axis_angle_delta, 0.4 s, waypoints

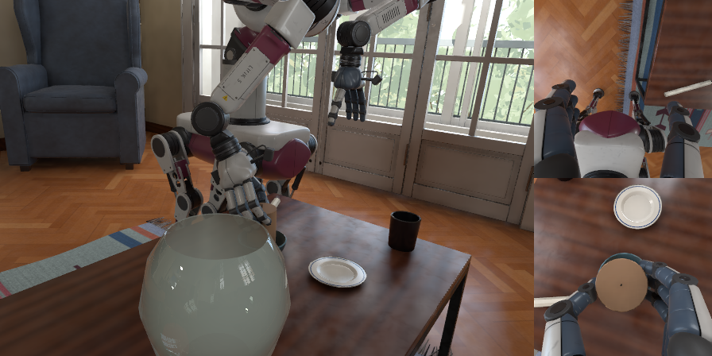R 510 -473 83, 46 20 -86, 39 -92 -1, 58, tips 0 -40 145, 23 30 146, 0 36 147, -23 32 147. L 460 -35 247, 0 0 -100, 0 -100 0, 126, tips 0 76 145, 23 -74 147, 0 -74 147, -23 -74 147. Camera 1004 -1090 424, -59 75 -31, 78 63 5

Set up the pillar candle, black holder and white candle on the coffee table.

right position: 0.1 0.2 -1.7; gripper: 4.3; thumb: 0.0 0.6 0.0; index: 0.0 -0.3 -0.1; middle: 0.0 -0.4 0.0; ring: 0.0 -0.4 -0.1
